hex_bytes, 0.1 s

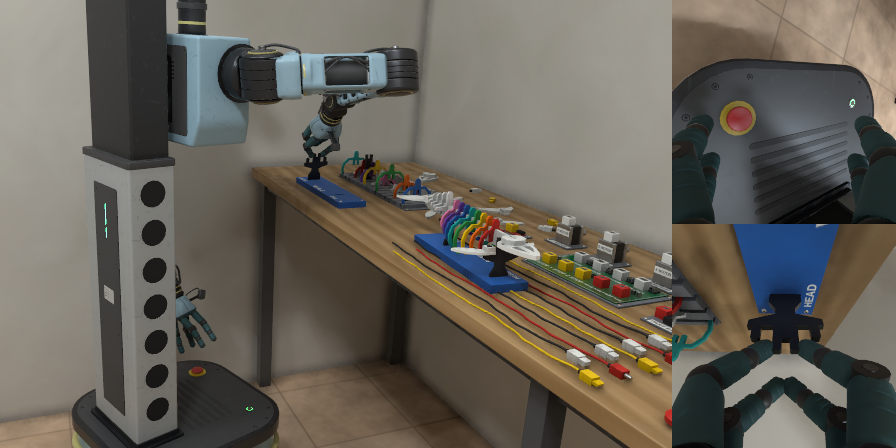R -39 305 1823, -25 72 65, -91 4 -40, 17, tips 19 -15 131, 19 18 130, -19 6 130, -19 -6 130. L -338 828 1644, 48 85 -22, 56 -50 -66, 112, tips 19 66 131, 19 -66 131, -19 -66 131, -19 66 131. Base. Camera 1173, 1 27 96, 100 -5 0

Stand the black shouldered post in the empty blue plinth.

7F280380B7F9840803FB2800800800800800800800800800800800800800800800800800800000800800800800800800800800800800800800800800800
